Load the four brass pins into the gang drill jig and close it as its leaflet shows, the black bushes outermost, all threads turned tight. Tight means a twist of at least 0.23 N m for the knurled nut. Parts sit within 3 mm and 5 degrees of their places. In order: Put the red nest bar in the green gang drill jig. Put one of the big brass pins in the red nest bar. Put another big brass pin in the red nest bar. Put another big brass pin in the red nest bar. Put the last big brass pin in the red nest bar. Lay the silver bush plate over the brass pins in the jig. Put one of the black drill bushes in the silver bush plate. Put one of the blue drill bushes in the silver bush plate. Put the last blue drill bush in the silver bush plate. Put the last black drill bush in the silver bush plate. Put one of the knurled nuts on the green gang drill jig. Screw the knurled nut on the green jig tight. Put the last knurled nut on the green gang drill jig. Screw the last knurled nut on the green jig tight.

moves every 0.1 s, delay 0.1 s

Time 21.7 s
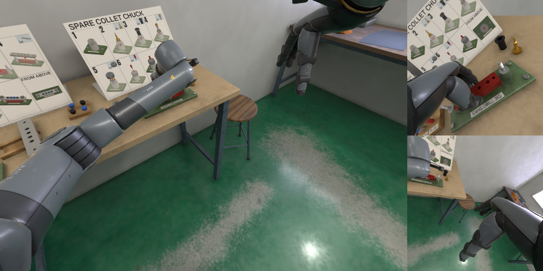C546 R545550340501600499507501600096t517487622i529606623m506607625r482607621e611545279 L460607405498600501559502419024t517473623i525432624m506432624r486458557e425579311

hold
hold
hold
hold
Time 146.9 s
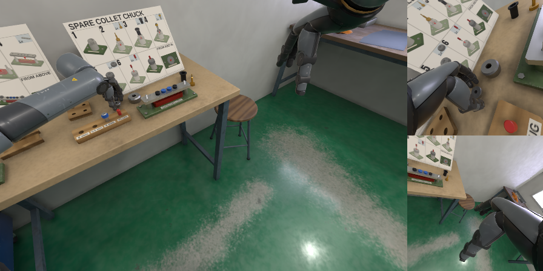C546 R545550340501600499507501600096t517487622i529606623m506607625r482607621e611545279 L408614400500600500504500400042t517482624i526424625m506424624r487460567e385566287

Lt500495500i500505500m500505500
Lt500495500
Lt500495500i500504500m500505500
Lt500495500i500504500m500505500
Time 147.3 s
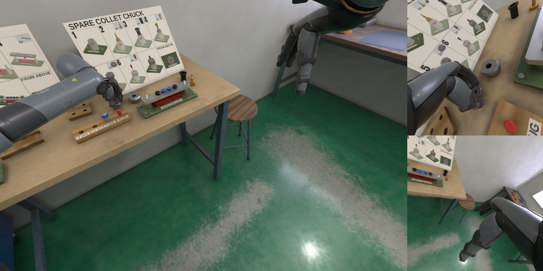C546 R545550340501600499507501600096t517487622i529606623m506607625r482607621e611545279 L408614400500600500504500400032t517477624i526429624m506429624r487460567e385566287

Lt500496500i500504500m500505500
Lt500495500i500504500m500505500
Lt500498500i500504500m500505500
Li500501500m500501500
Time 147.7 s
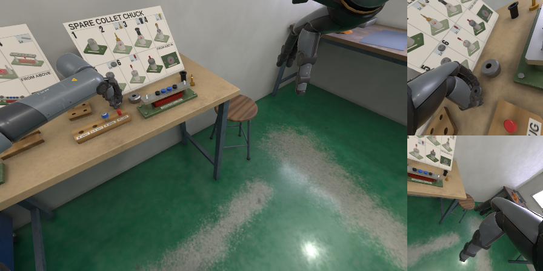C546 R545550340501600499507501600096t517487622i529606623m506607625r482607621e611545279 L408614400500600500504500400025t517474624i525433625m506434625r487460567e385566287

Lt500495498i500502499m500501499r500500499
Lt501490497i500503499m500502498r500500497
Lt501488497i500504499m500504498
Lt501490498i500505499r500500497
